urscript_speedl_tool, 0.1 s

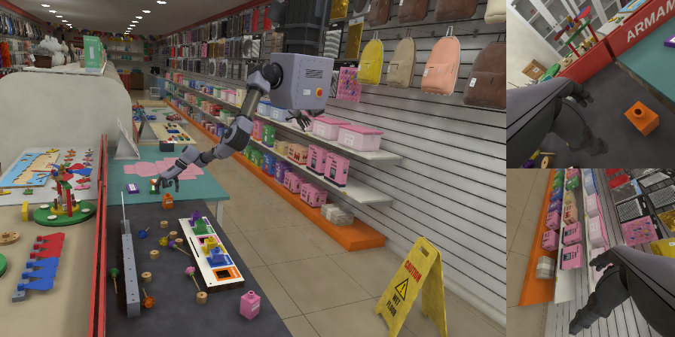R 440 417 2608, 57 82 2, 20 -16 97, 96, tips 15 -12 123, 26 105 124, 5 106 125, -16 106 122, -40 102 103. L -381 620 1585, 0 100 0, 91 0 42, 75, tips 15 -1 125, 25 -92 125, 5 -92 126, -11 -40 66, -27 -38 59. Base. Camera 745, 2 28 96, 100 -8 0

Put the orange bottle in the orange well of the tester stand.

speedl(in_tool([0.000, 0.000, 0.000, 0.00, 0.00, 0.00]), a=5) # right
rq_move(0) # right
set_thumb([0.000, 0.000, 0.000]) # right
set_index([0.000, 0.000, 0.000]) # right
set_middle([0.000, 0.000, 0.000]) # right
set_ring([0.000, 0.000, 0.000]) # right
set_little([0.000, 0.000, 0.000]) # right
speedl(in_tool([0.000, 0.000, 0.000, 0.00, 0.00, 0.00]), a=5) # left
rq_move(55) # left
set_thumb([0.000, 0.000, 0.000]) # left
set_index([0.000, 0.000, 0.000]) # left
set_middle([0.000, 0.000, 0.000]) # left
set_ring([0.000, 0.000, 0.000]) # left
set_little([0.000, 0.000, 0.000]) # left
set_base([0.056, 0.020, -0.10])
